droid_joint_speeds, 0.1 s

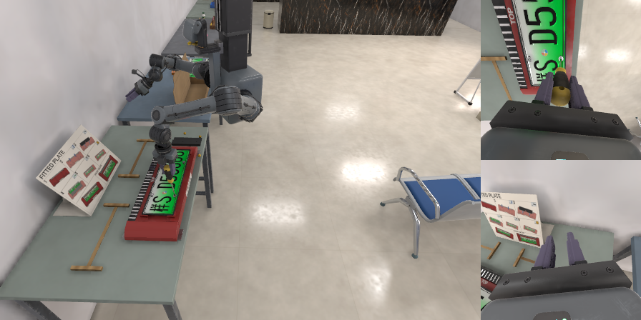R joints 64 73 -42 136 -83 -40 -34, 515 -342 326, 84 -10 -53, -11 -99 0, 26. L joints -43 142 40 107 -63 29 -161, 483 282 241, -1 0 -100, -75 66 1, 31. Torso joints 427. Base. Camera 638 1235 1100, -37 -66 -66, -88 48 1

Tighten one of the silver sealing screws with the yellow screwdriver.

[0.00, 0.00, 0.00, 0.00, 0.00, 0.00, 0.00, 0.73, 0.03, 0.01, 0.00, -0.01, -0.02, 0.03, -0.01, 0.77, 0.000, 0.000, 0.000, 0.00]
